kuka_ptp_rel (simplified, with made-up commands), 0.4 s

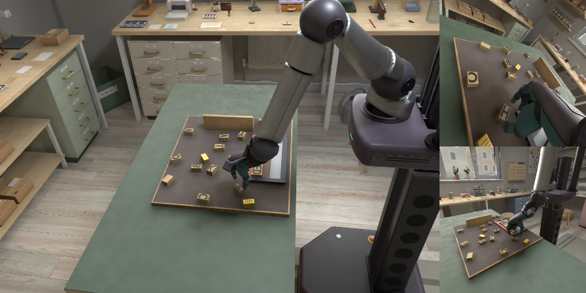R joints -36 51 -5 108 114 -36 -38, 486 137 69, 0 0 -100, 65 -76 0, 26, tips 15 18 124, 15 76 126, 6 43 74, -10 40 66, -21 39 59. Torso joints 779. Base. Camera 336 1000 901, 18 -77 -62, -98 -18 -7

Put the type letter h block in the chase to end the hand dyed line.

PTP_REL {A1 -0.57, A2 1.74, A3 -0.60, A4 -0.46, A5 -1.24, A6 1.01, A7 2.26}
GRIP(26.7)
